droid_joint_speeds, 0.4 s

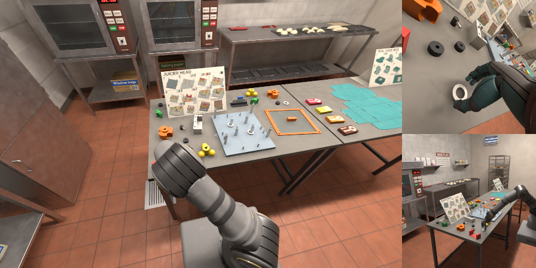R joints -56 42 -32 108 -33 27 101, 493 130 31, 0 0 -100, 77 -64 0, 46, tips 13 10 104, 17 69 105, 3 69 105. Torso joints 591. Base. Head -12 47. Camera 18 144 713, 67 -14 -73, -20 -98 0

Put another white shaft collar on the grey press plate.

[-0.01, 0.11, 0.00, -0.01, 0.01, -0.07, 0.06, 0.59, 0.000, 0.009, 0.000, 0.000, -0.013, 0.000, 0.000, -0.013, 0.000, 0.000, 0.000, 0.000, 0.000, 0.00, 0.00]
